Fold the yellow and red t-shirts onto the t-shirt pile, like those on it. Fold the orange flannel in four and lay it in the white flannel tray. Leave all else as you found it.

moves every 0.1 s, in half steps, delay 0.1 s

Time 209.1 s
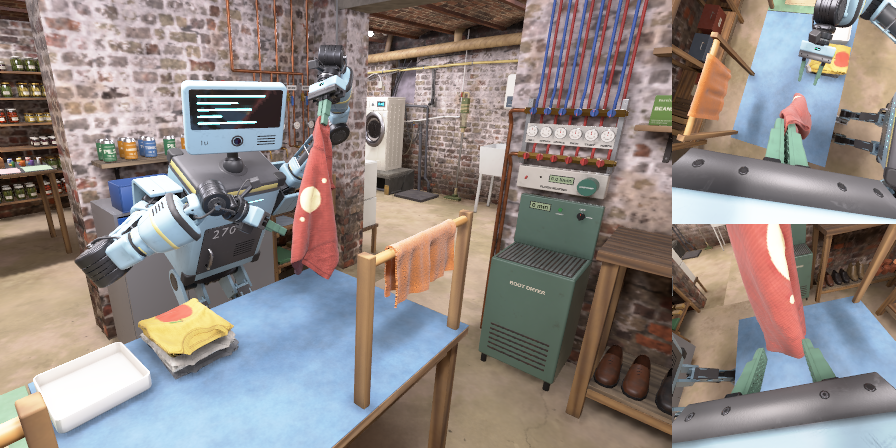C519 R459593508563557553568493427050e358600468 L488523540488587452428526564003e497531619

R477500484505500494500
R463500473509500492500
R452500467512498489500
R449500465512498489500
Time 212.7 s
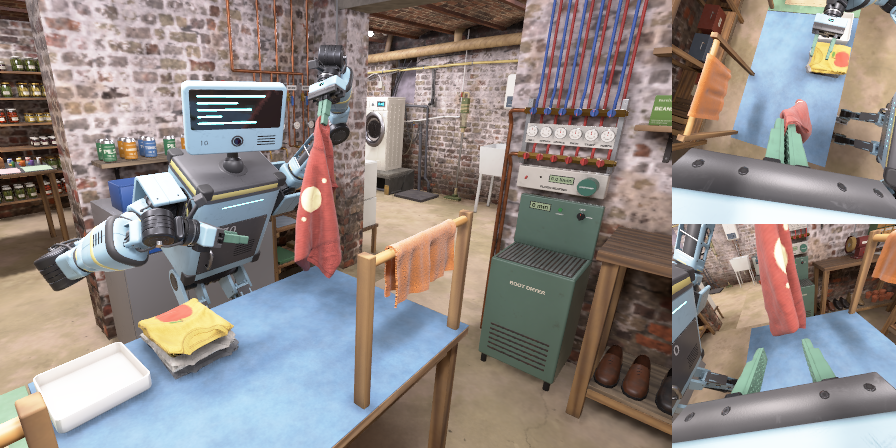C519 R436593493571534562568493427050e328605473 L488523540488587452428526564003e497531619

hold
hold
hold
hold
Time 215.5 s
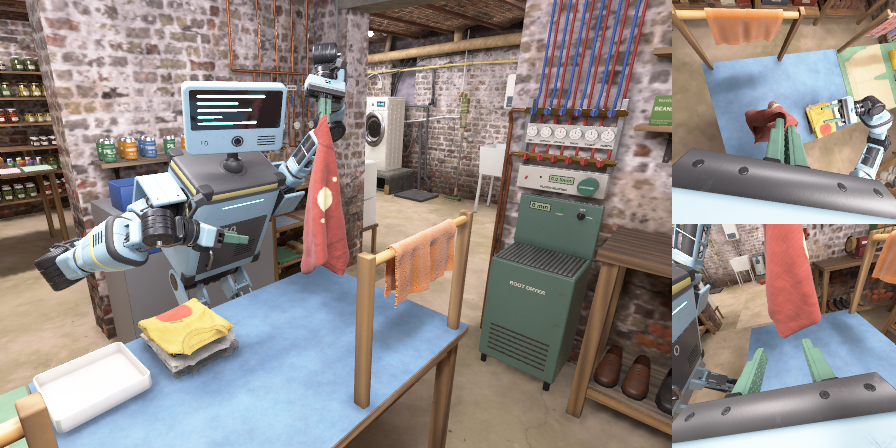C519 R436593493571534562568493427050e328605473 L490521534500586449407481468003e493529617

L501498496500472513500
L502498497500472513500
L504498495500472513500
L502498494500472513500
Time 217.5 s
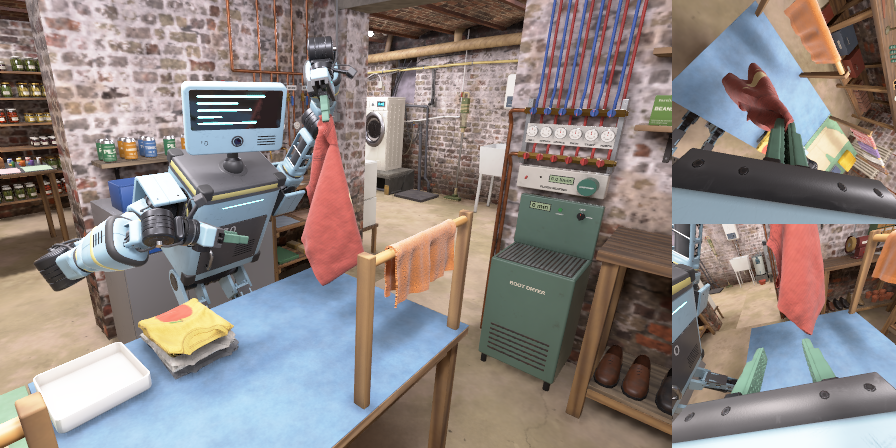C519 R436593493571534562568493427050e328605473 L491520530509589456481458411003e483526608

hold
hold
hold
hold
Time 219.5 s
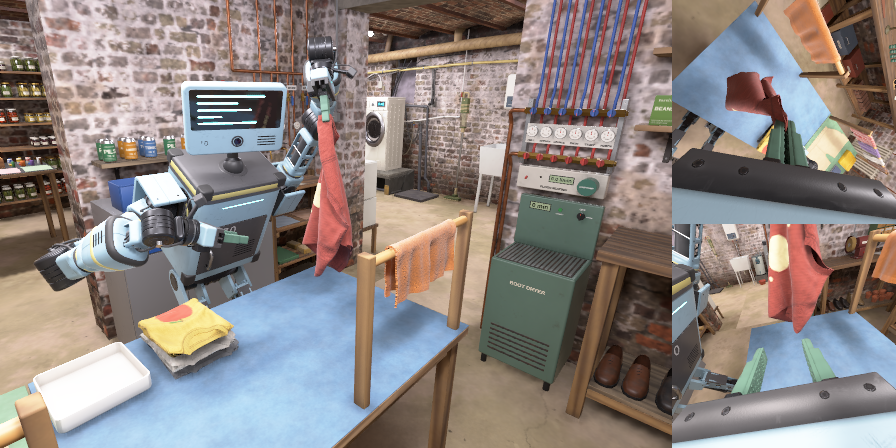C519 R436593493571534562568493427050e328605473 L491520530509589456480458411003e483526608

hold
hold
hold
hold
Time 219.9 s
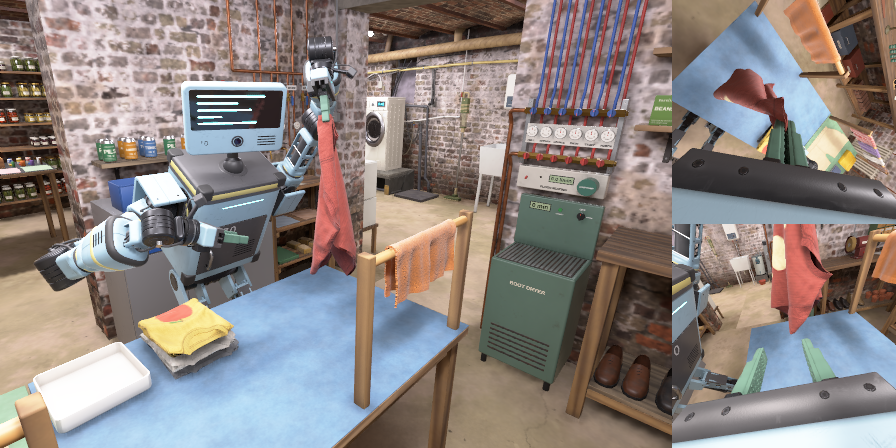C519 R436593493571534562568493427050e328605473 L491520530509589456480458411003e483526608

hold
hold
hold
hold
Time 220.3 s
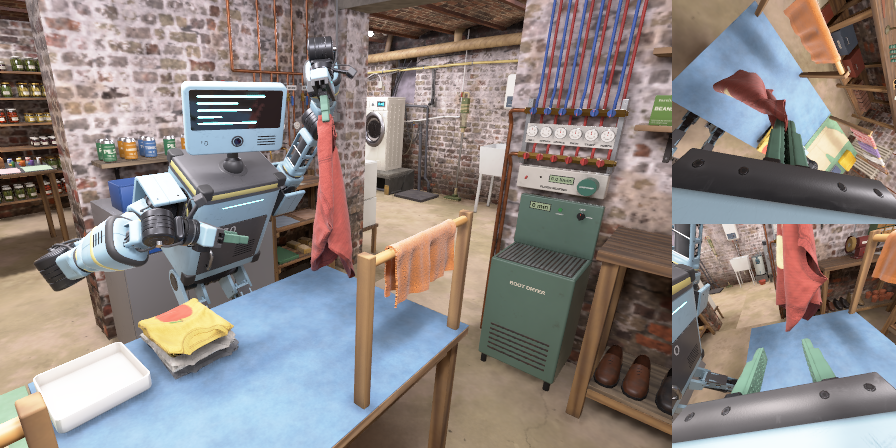C519 R436593493571534562568493427050e328605473 L491520530509589456480458411003e483526608

hold
hold
hold
hold
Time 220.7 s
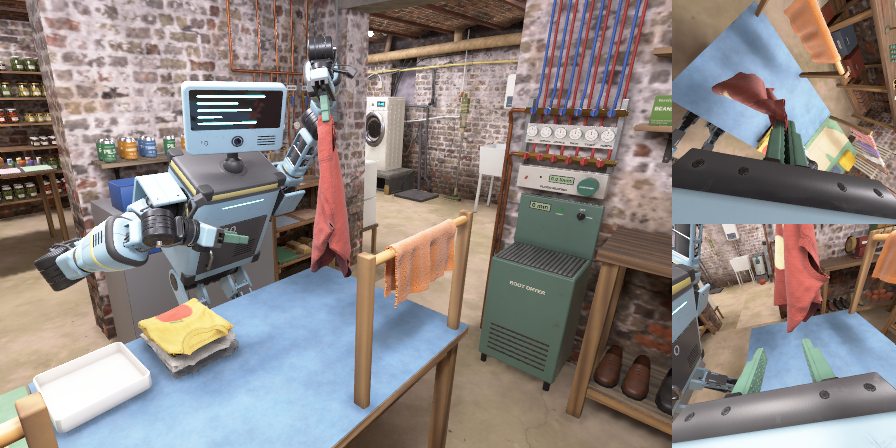C519 R436593493571534562568493427050e328605473 L491520530509589456480458411003e483526608

hold
hold
hold
hold
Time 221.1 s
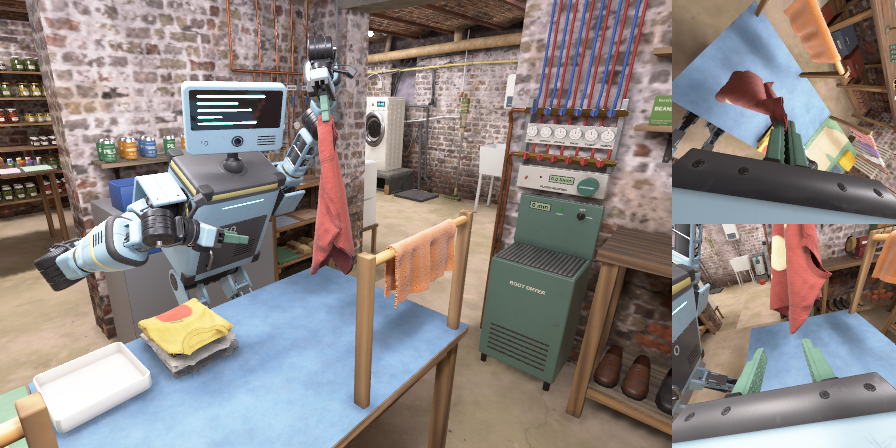C519 R436593493571534562568493427050e328605473 L491520530509589456480458411003e483526608

hold
hold
hold
hold
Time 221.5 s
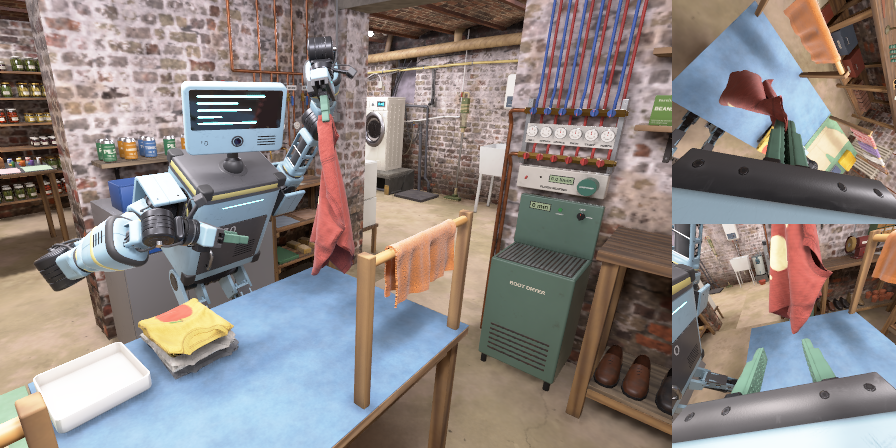C519 R436593493571534562568493427050e328605473 L491520530509589456480458411003e483526608

hold
hold
hold
hold
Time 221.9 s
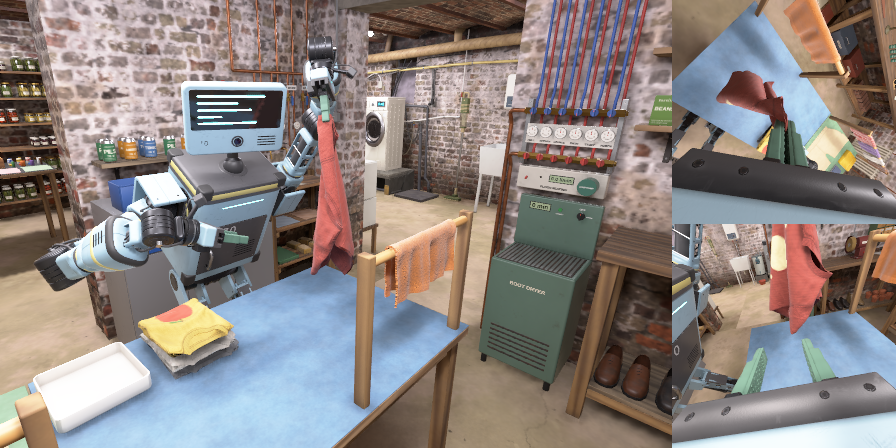C519 R436593493571534562568493427050e328605473 L491520530509589456480458411003e483526608

hold
hold
hold
hold
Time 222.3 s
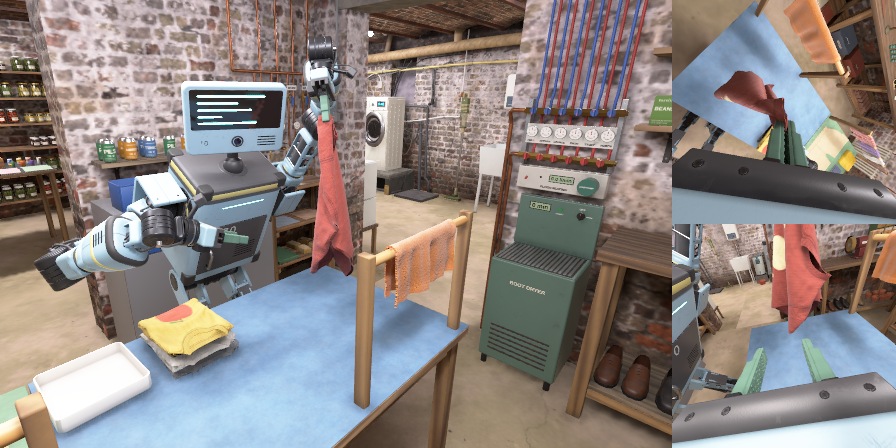C519 R436593493571534562568493427050e328605473 L491520530509589456480458411003e483526608

hold
hold
hold
hold
hold
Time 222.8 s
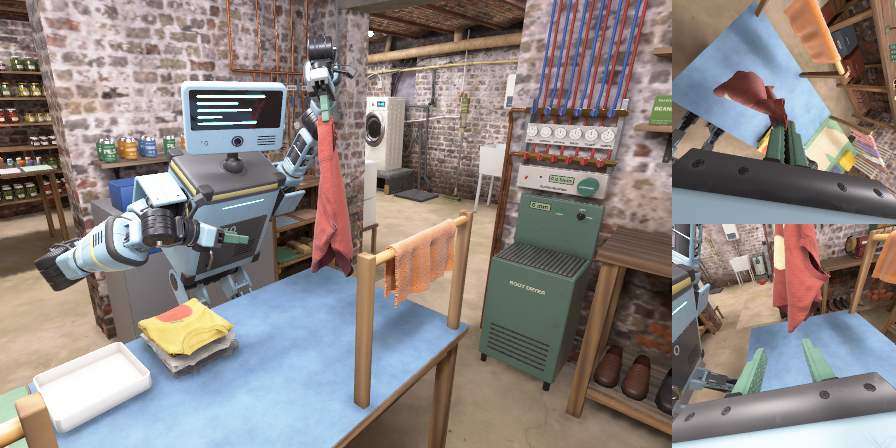C519 R436593493571534562568493427050e328605473 L491520530509589456480458411003e483526608

hold
hold
hold
hold
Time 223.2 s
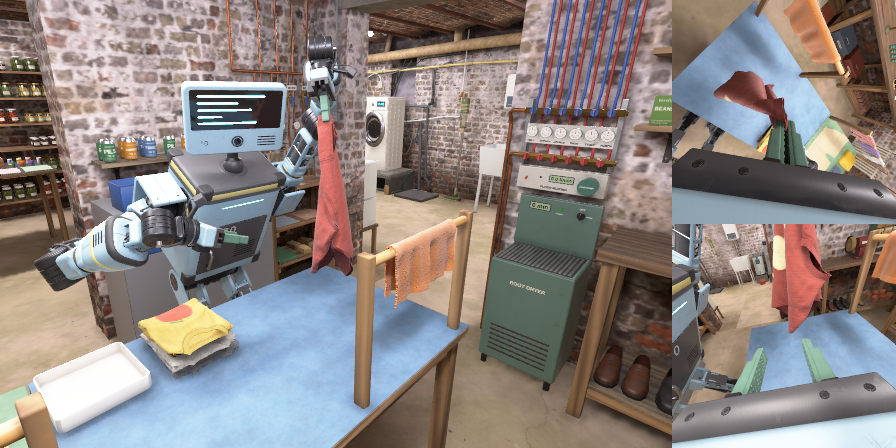C519 R436593493571534562568493427050e328605473 L491520530509589456480458411003e483526608

hold
hold
hold
hold
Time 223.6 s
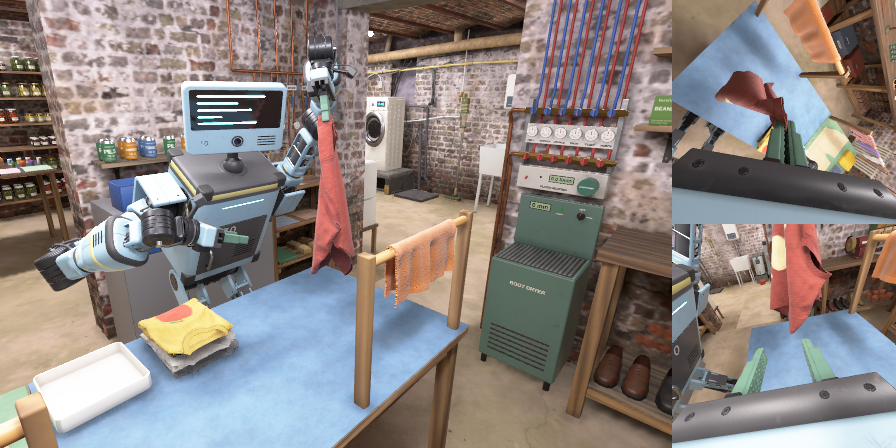C519 R436593493571534562568493427050e328605473 L491520530509589456480458411003e483526608

hold
hold
hold
hold
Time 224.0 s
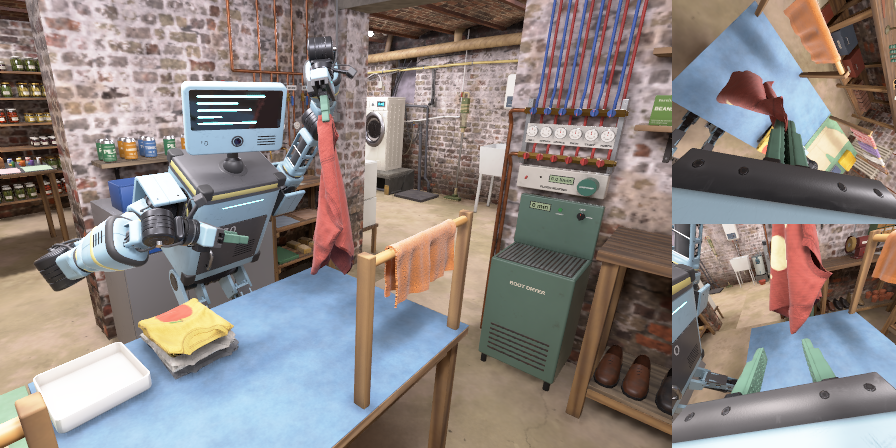C519 R436593493571534562568493427050e328605473 L491520530509589456480458411003e483526608

hold
hold
hold
hold
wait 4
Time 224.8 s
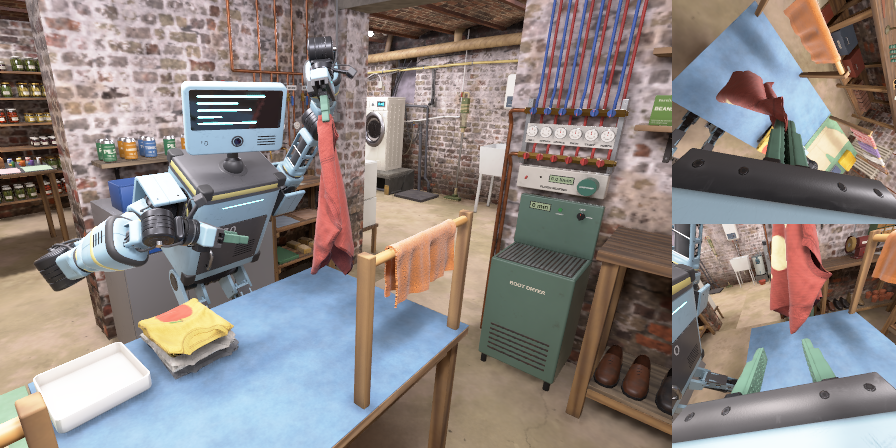C519 R436593493571534562568493427050e328605473 L491520530509589456480458411003e483526608

hold
hold
hold
hold
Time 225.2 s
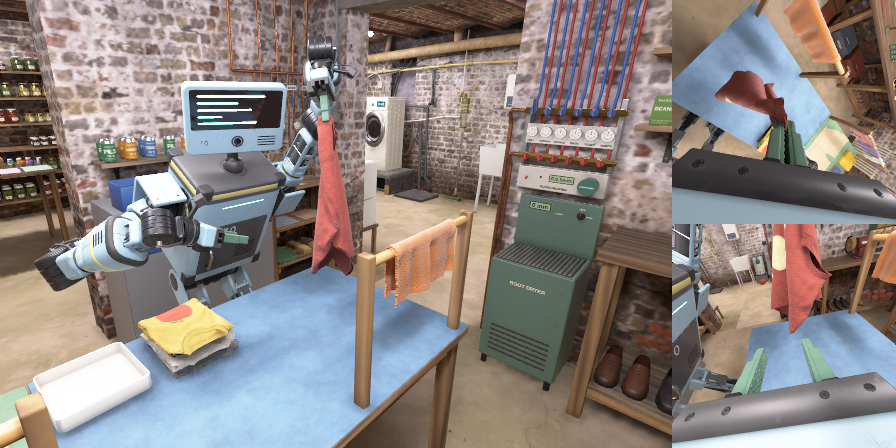C519 R436593493571534562568493427050e328605473 L491520530509589456480458411003e483526608

hold
hold
hold
hold
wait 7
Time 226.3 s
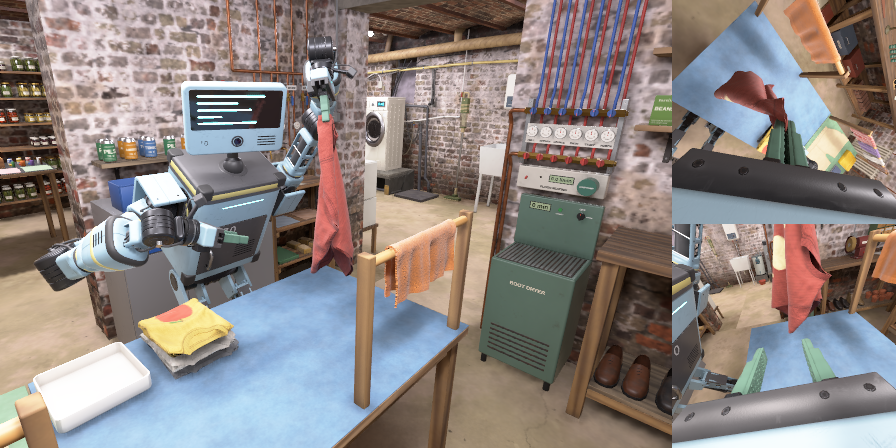C519 R436593493571534562568493427050e328605473 L491520530509589456480458411003e483526608

hold
hold
hold
hold
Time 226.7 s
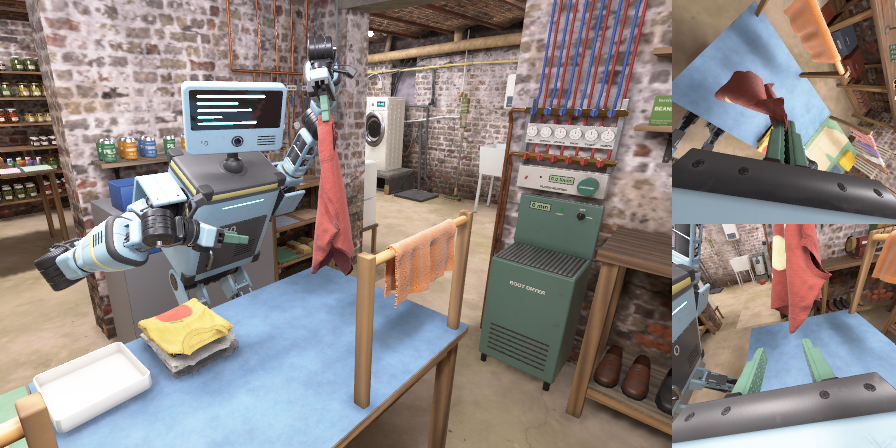C519 R436593493571534562568493427050e328605473 L491520530509589456480458411003e483526608

hold
hold
hold
hold
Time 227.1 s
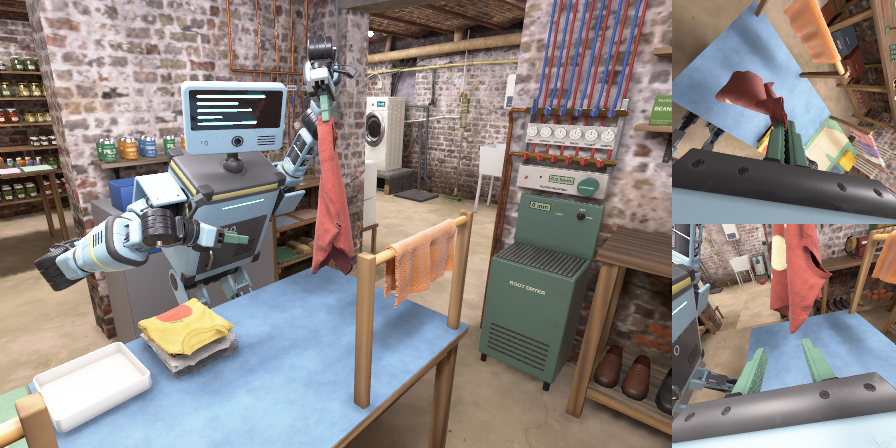C519 R436593493571534562568493427050e328605473 L491520530509589456480458411003e483526608

hold
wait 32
R515506491503500500500
R531512484505500497500
R547518476508498496500
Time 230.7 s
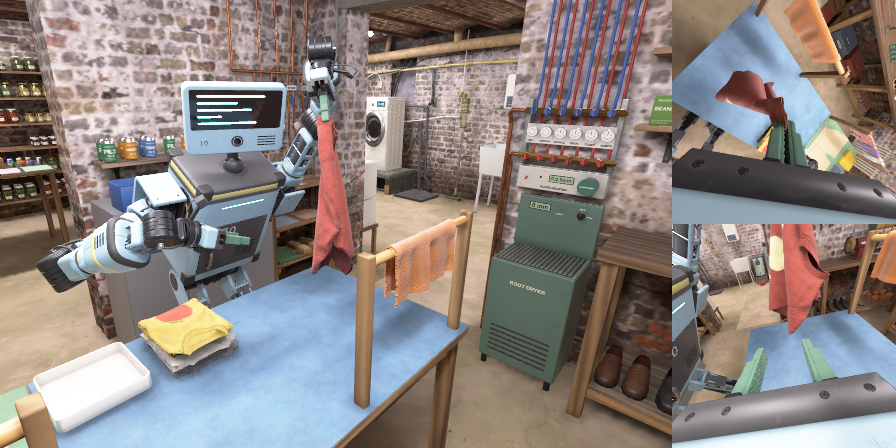C519 R439594491571532563567494426050e331607473 L491520530509589456480458411003e483526608

R559524468509496495500
R567526467511496493500
R568524469512496494500e572528496
R568522472512496494500e572520499
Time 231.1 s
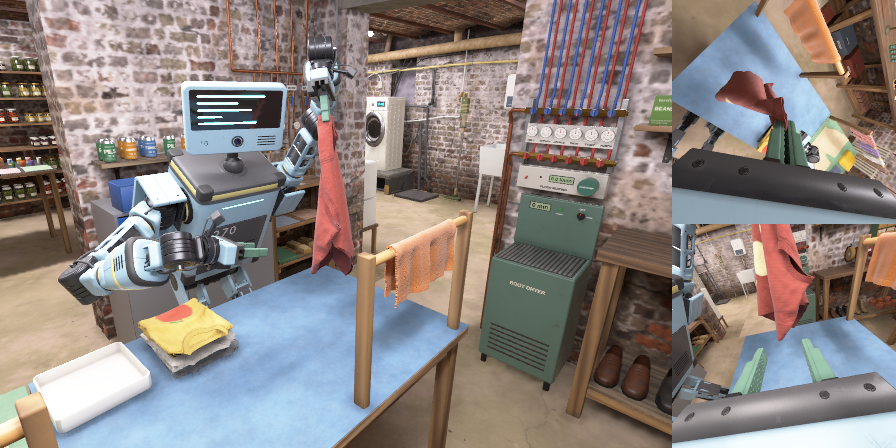C519 R453600484570524567570498428050e347615471 L491520530509589456480458411003e483526608

R570522473512498494503e574520503
R573522476513500493500e575522506
R572520480510500490503
R574520484509500489500
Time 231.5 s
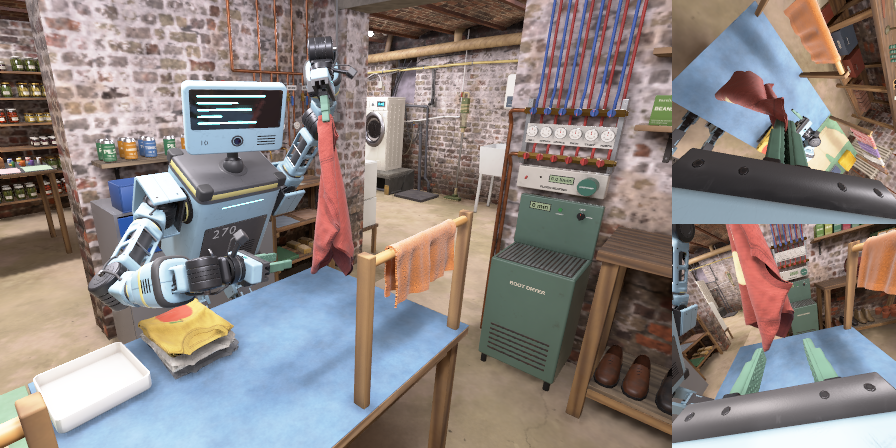C519 R469605479570513570571500430055e364619472 L491520530509589456481458411003e483526608

R574516490510500490500
R561512497509502492500
R543506501506502492500
R520504501
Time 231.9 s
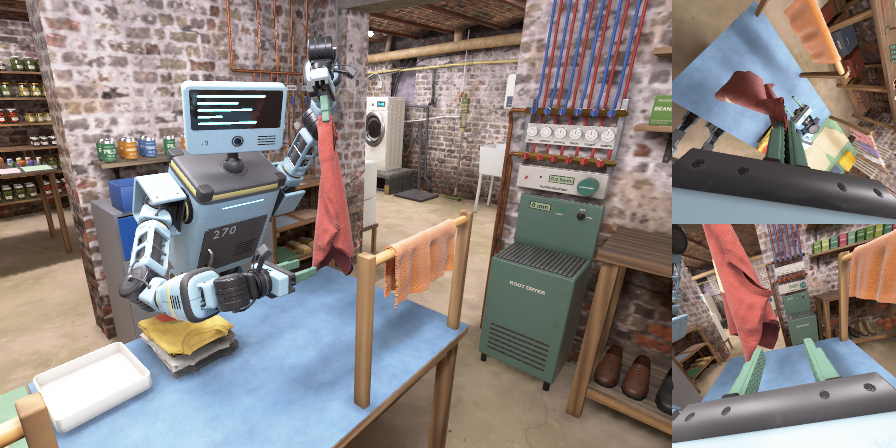C519 R481608478570505571571500430055e376621475 L492520530509589456480458411003e483526608

hold
hold
R500500500
hold
R499500502500500500503
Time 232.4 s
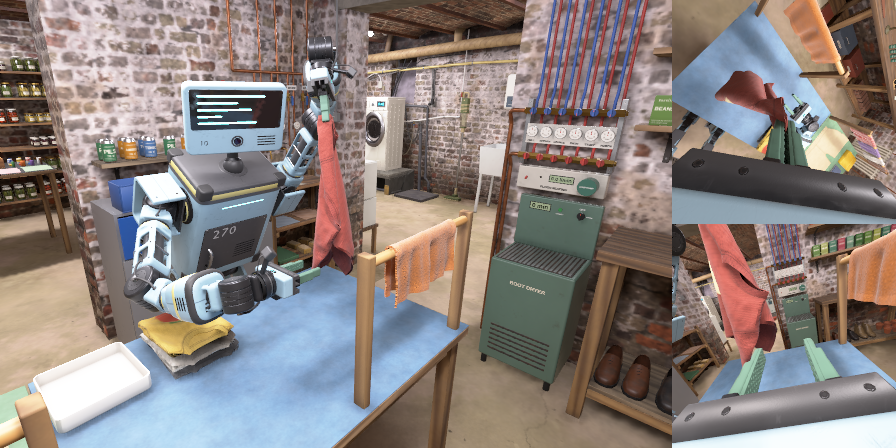C519 R483608478571503571571500429055e379622476 L491520530509589456480458411003e483526608

R490506513498504503500
R480512525495508509504
R471520540492512514500e429504487
R462526554488516516504e414498486
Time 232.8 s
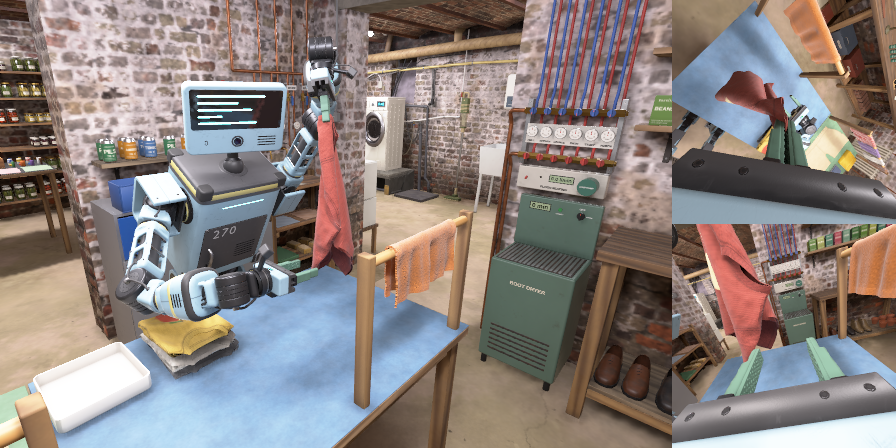C519 R479611483574511566567501425061e369623474 L491520530509589456480458411003e483526608

R463526560488518516500e417490488
R466524560488516516503
R471524556488516516500
R475522557488518518503
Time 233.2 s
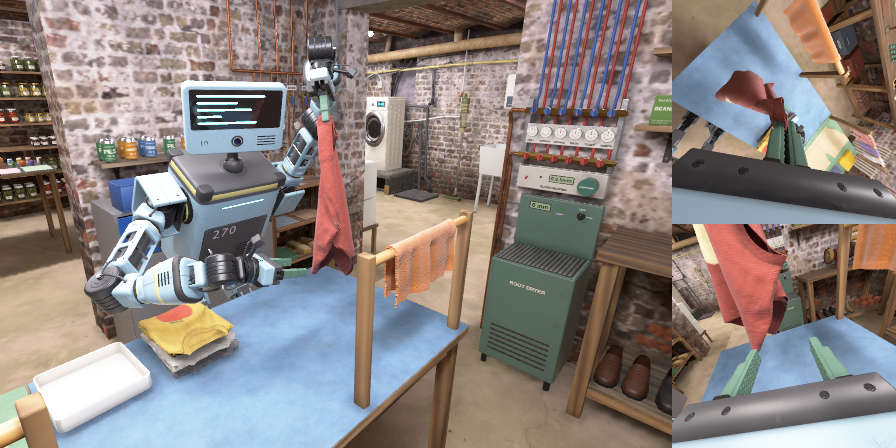C519 R473615494579524556557501418068e356621473 L491520530509589456480458411003e483526608

R480518561488516518500
R483516563490516515500
R487516568493516515500
R491514572493514515504
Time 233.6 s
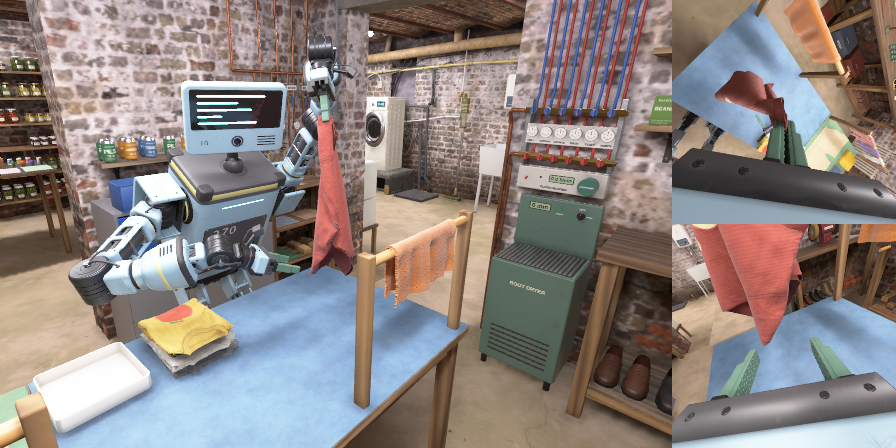C519 R468619508582538542546500411071e349613470 L491520530509589456480458411003e483526608

R501516572492516517500
R515518568492518517500
R532522556495512509500
R549530544
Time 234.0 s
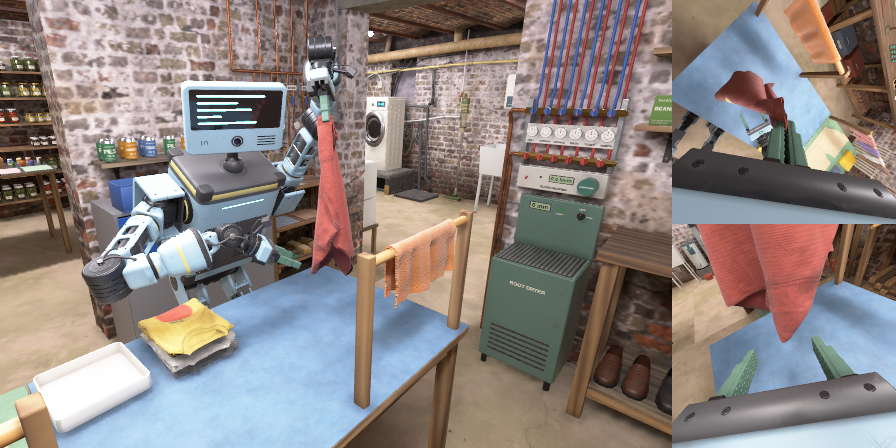C519 R470623524581549531535499406075e358611470 L491520530509589456480458411003e483526608

R560538530e566528517
R563540517e560522517
R553532507
R537522501
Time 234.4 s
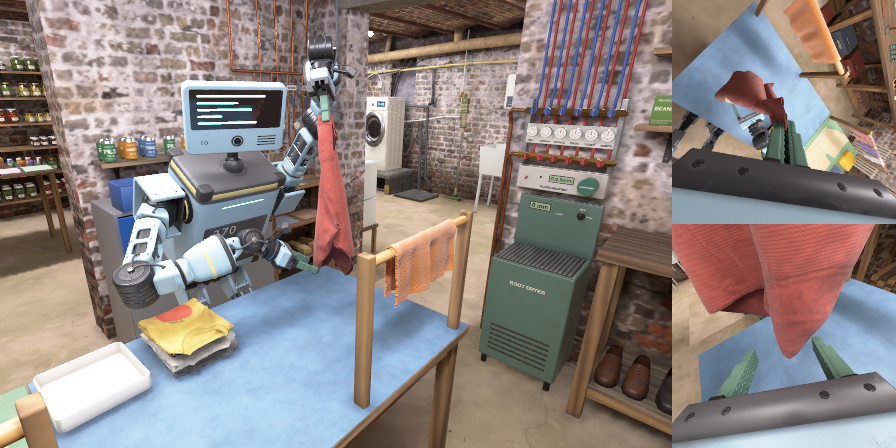C519 R483631529581550530535500406075e372617473 L491520530509589456481458411003e483526609

R518510499
hold
hold
hold
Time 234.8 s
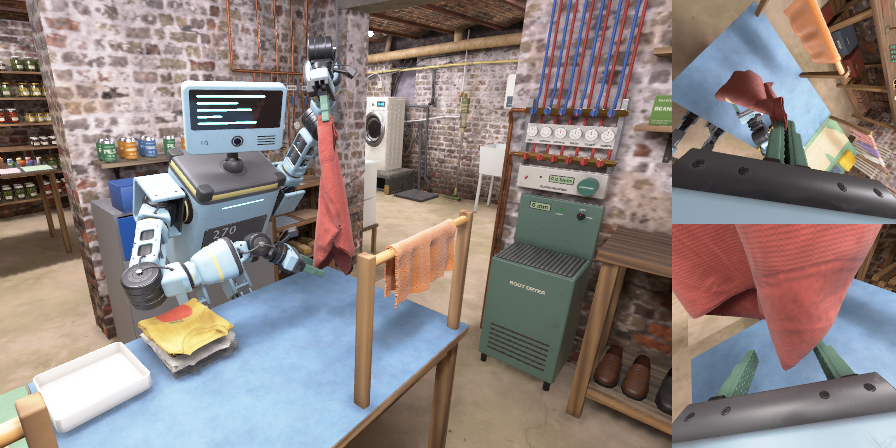C519 R487633529581550530535500406075e376619475 L491520530509589456480458411003e483526608

hold
hold
hold
hold
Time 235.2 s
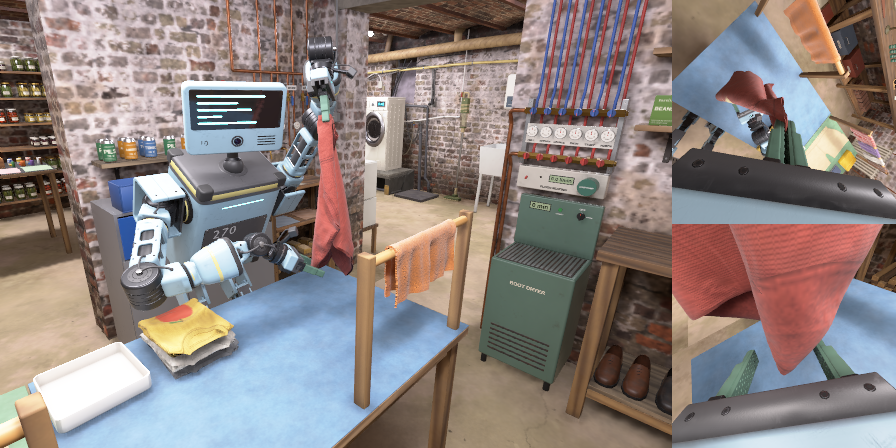C519 R487633529581550530535500406075e376619475 L491520530509589456480458411003e483526608

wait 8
R500500500500500500485
hold
hold
hold
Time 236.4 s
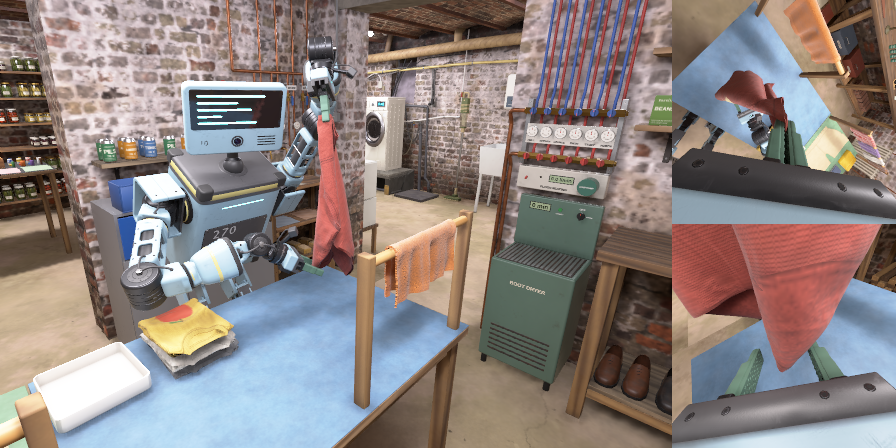C519 R487633529581550530535500406060e376619475 L491520530509589456480458411003e483526608

R500500500500500500485
hold
hold
hold
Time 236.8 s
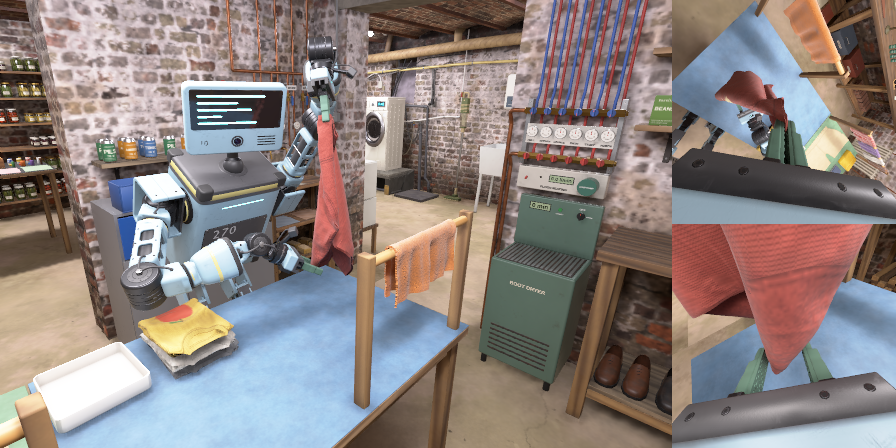C519 R487633529581550530535500406045e376619475 L491520530509589456480458411003e483526608

hold
hold
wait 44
R500500500500500500490
R500500500500500500490
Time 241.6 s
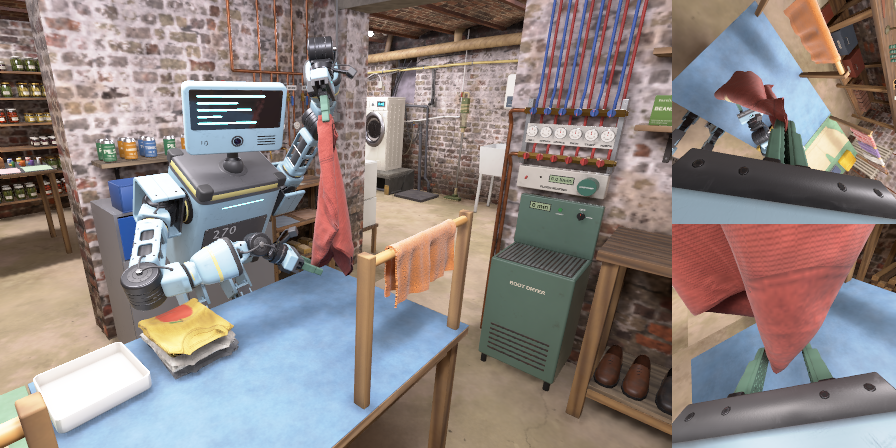C519 R487633529581550530535500406045e376619475 L491520530509589456480458411003e483526608

R500500500500500500490
R500500500500500500492
hold
R500500500500500500503
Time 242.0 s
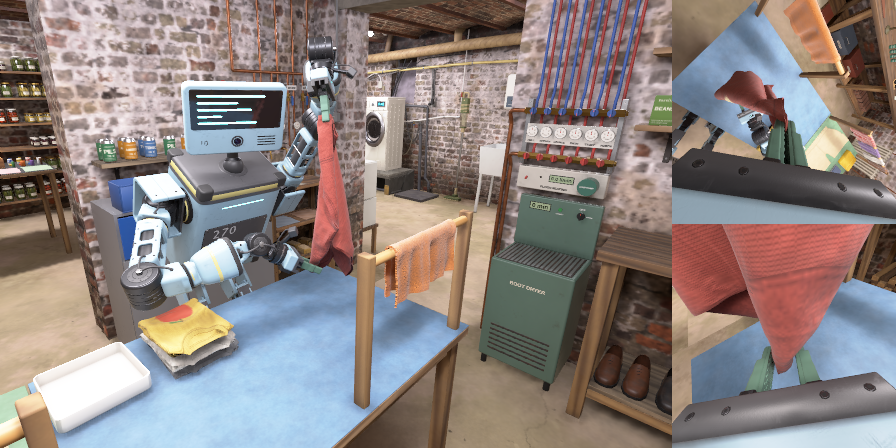C519 R487633529581550530535500406027e376619475 L491520530509589456480458411003e483526608

R500500500500500500490
R500500500500500500490
R500500500500500500490
hold
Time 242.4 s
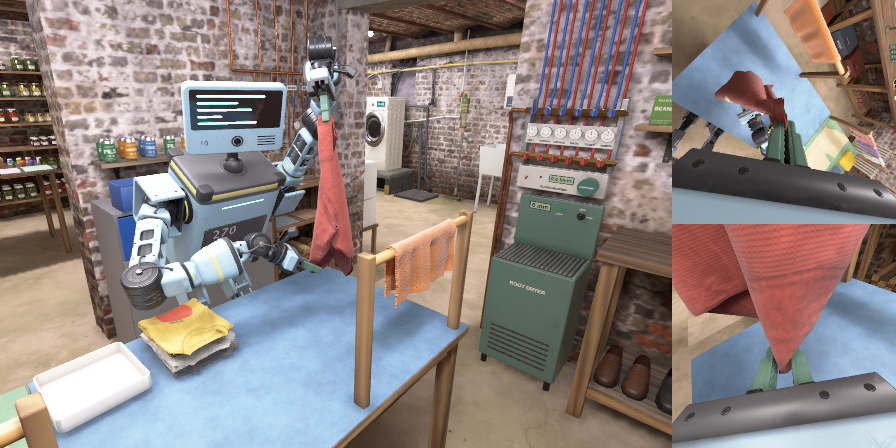C519 R487633529581550530535500406018e376619475 L491520530509589456480458411003e483526608

hold
hold
R500500500500500500493
R500500500500500500493
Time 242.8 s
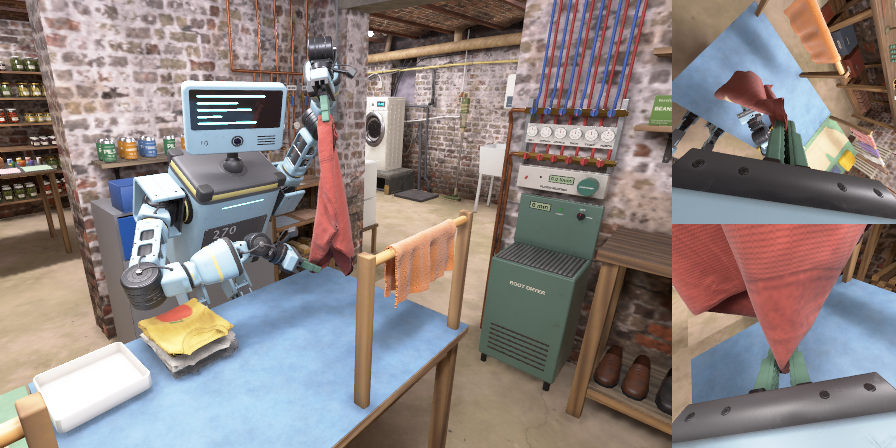C519 R487633529581550530535500406007e376619475 L491520530509589456480458411003e483526608

hold
hold
hold
hold
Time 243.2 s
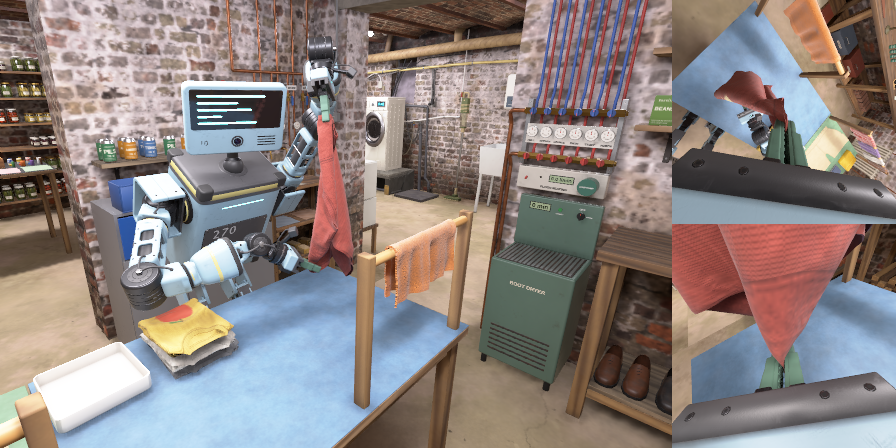C519 R487633529581550530535500406005e376619475 L491520530509589456480458411003e483526608

hold
hold
hold
hold
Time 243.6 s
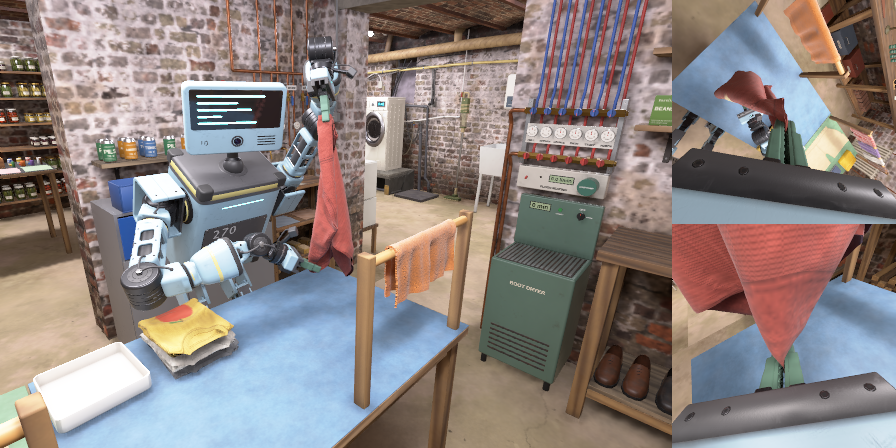C519 R487633529581550530535500406005e376619475 L491520530509589456480458411003e483526608

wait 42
R487494490
R473488479500500503500 L502500501500498503500
R460480466500498503500 L503502500499498504500
R451474456499496502500 L504504498498498503500
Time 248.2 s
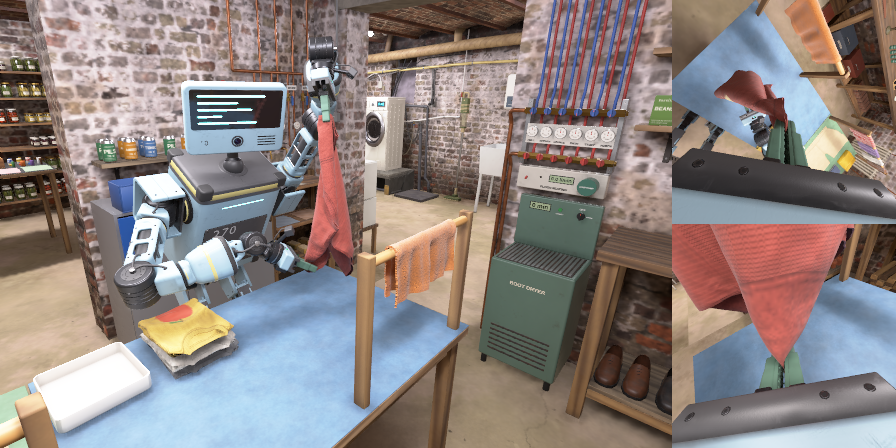C519 R483631526581551530535500406005e373618473 L492520530508589456482458411003e483526608

R449470452499496502500 L506504499498496503500
R450468453499496502500 L507504501
R453464450500496503500 L510506500498498503500
R456464450500496503500 L512506502498498503500
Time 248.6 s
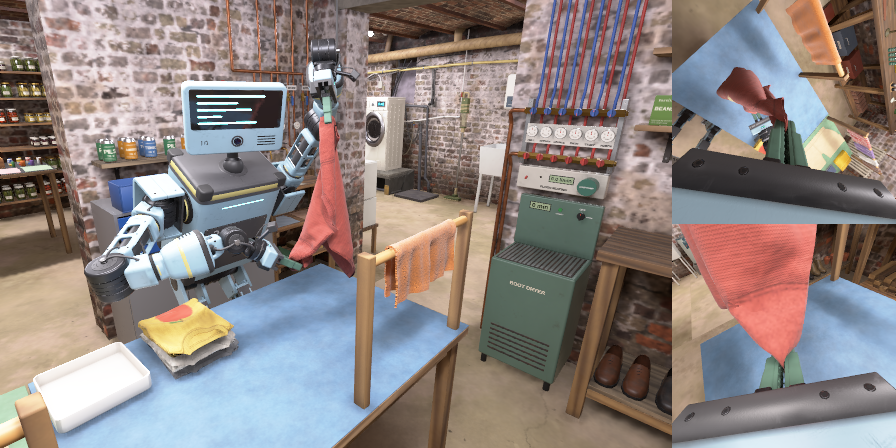C519 R470623514579552532538500407005e356609469 L493522530507589454485456412003e486527610

R458462446498496503500e447464496 L512508502498498503500
R461462446498496503500e453468498 L511510499498498503500
R462460445499494504500e459474501 L514512498498496503500
R464462446499494504500 L516514500
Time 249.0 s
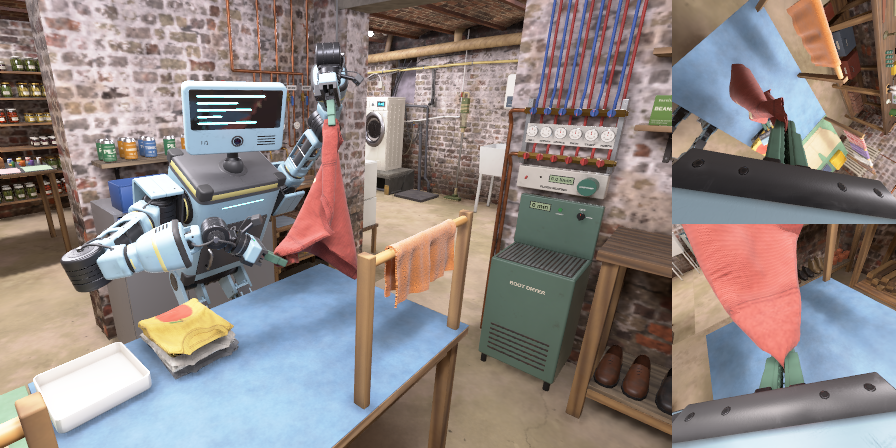C519 R462616504577554534540500408005e347603468 L496524530506588453487454412003e489528611

R464458446498494503500 L518514499496498502500
R465458447498494506500 L520518498496498502500
R468456447498494506500 L522520497496496502500
R468456447496494505500 L522522497
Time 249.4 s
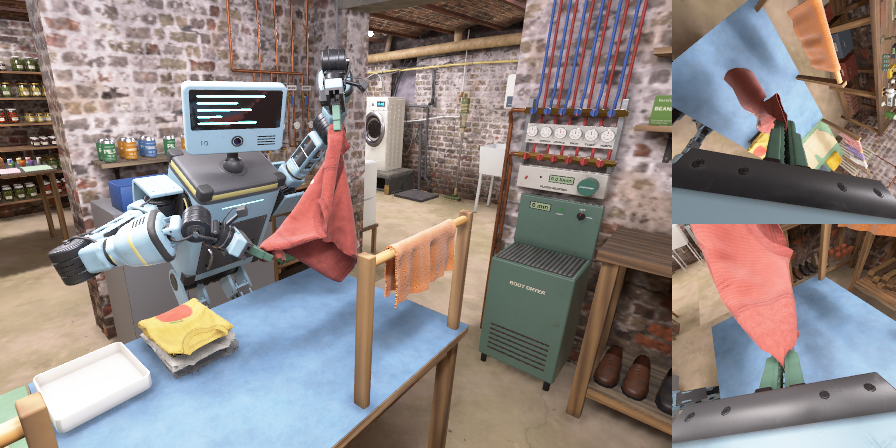C519 R453605490573557537545500411005e340598469 L500528529506587451490451413003e494531614

R468454447496494505500 L524524496498498503500
R470450451499494504500 L524526496498498503500
R475446455498494506500e504474498 L525526497496498502500
R478442457496494505500 L527528495496496502500
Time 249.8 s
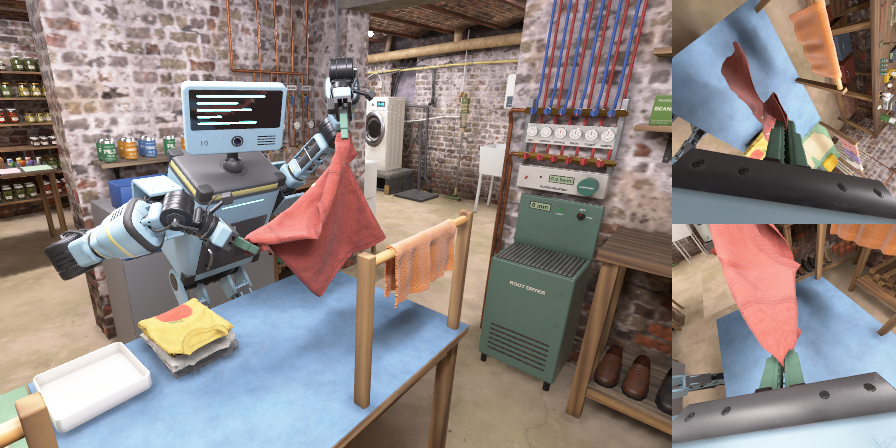C519 R447596480570560539549500413005e339596469 L505533528505586449492450414003e498534616

R481440459495496506500 L527532495e528528504
R483438461495496509500 L527534495499498502500
R487434462495494509500 L528536494496498502500
R491434463494496508500 L528536494496496502500
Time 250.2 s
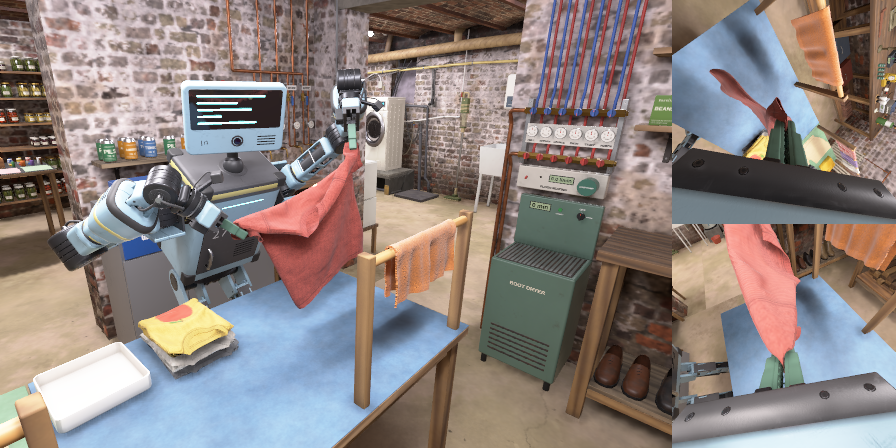C519 R443582471565565540552500415005e344589468 L511540527505585448495448415003e504539617

R495434465493496509500 L529538495
R496430466493496509500 L528540494497498500500
R502432468494496508500e552440508 L529542492496498502500
R505432471495496506500 L528540494
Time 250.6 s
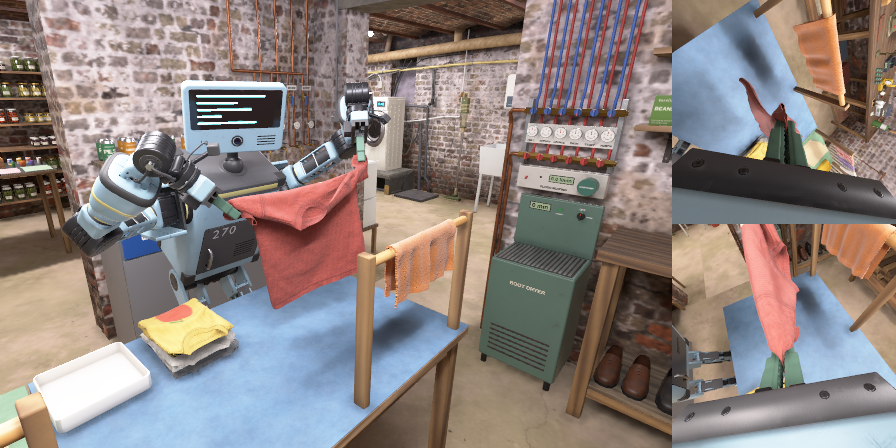C519 R442565463558571539556500417005e358576469 L518550526505583445497445416003e510546620

R505442481495496506500 L522534495499498502500
R504460488496498505500 L514524496497498500500
R502480494 L507512498
R500494497
